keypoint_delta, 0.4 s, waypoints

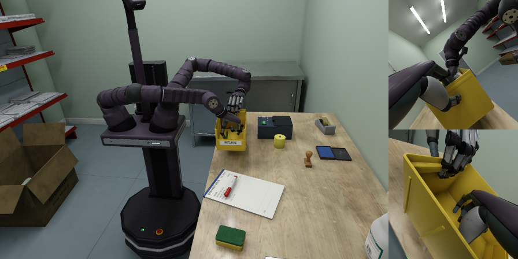R 154 684 1232, 2 100 1, 97 -2 24, 42, tips 15 1 137, 15 80 134, 7 35 80, -9 32 70, -22 32 63. L 167 602 1330, -26 75 -61, 29 67 69, 2, tips 16 -32 139, 22 -53 141, 5 -45 141, -12 -45 136, -27 -56 120. Camera 774, -3 46 89, 100 7 0

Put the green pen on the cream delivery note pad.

R501513500510499503489499498t500508487i500493489m500500500r500500500l500500500 L500500501499495495501501501t498484495i499506498m500510493r501504498l500499500
